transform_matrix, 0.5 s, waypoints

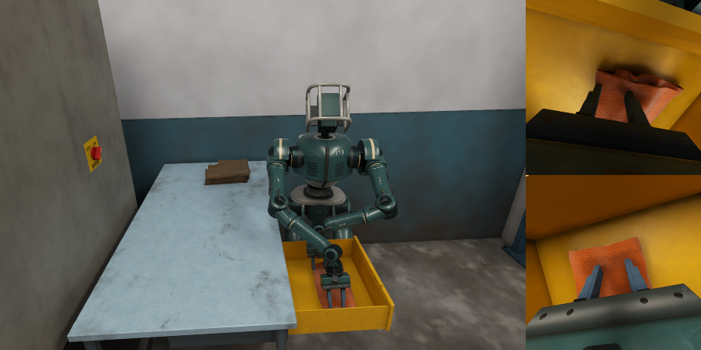R 583 15 677, 36 9 -93, 11 -99 -5, 40. L 350 -31 672, 4 6 -100, -11 99 6, 41. Base. Camera 1581 -216 1686, -91 -5 -41, -5 100 -1
right matrix: 0.927 0.111 0.359 0.583 0.085 -0.993 0.086 0.015 0.366 -0.049 -0.929 0.677; gripper: 0.040
left matrix: -0.993 -0.110 0.043 0.350 -0.107 0.992 0.062 -0.031 -0.050 0.057 -0.997 0.672; gripper: 0.041
base: 0.000 0.000 0.000

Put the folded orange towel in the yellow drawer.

right matrix: 0.926 0.112 0.360 0.583 0.086 -0.992 0.087 0.029 0.367 -0.050 -0.929 0.674; gripper: 0.101
left matrix: -0.993 -0.108 0.037 0.348 -0.105 0.992 0.063 -0.016 -0.044 0.058 -0.997 0.673; gripper: 0.101
